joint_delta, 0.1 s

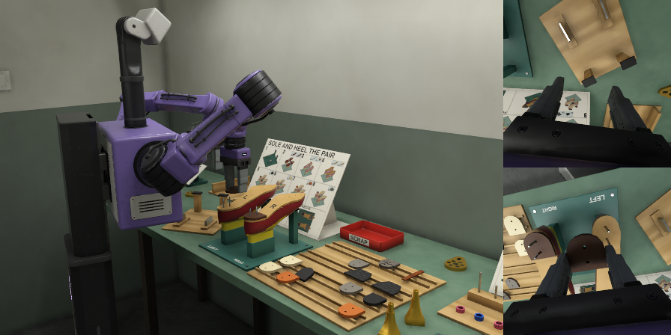R joints 134 26 68 124 -32 -83 93, 333 -33 202, 0 -1 -100, -25 97 -1, 54. L joints 154 71 41 133 -35 -107 96, 360 260 211, 0 0 -100, -14 99 0, 68. Torso joints 664. Base. Camera -201 -1443 621, 37 90 -23, 92 -39 -3

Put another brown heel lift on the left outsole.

R481429512484475547528496 L500498501499502501500500 T499 B500500500
